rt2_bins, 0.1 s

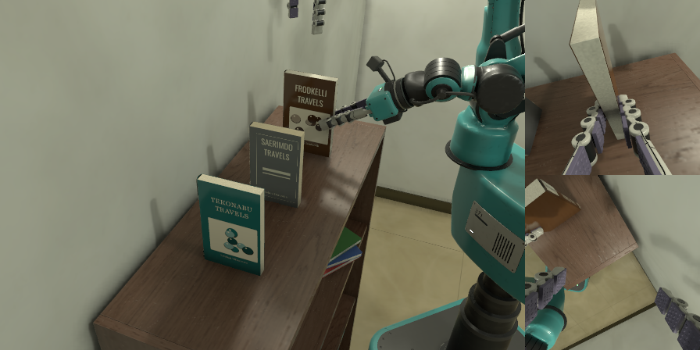R 460 -404 247, 0 0 -100, 0 -100 0, 116. L 487 -204 98, 58 -61 -54, -73 -69 0, 18. Camera 993 644 639, -31 -76 -58, -93 38 0

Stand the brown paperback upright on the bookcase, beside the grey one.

0 128 128 128 128 128 128 0 128 128 126 126 128 128 255
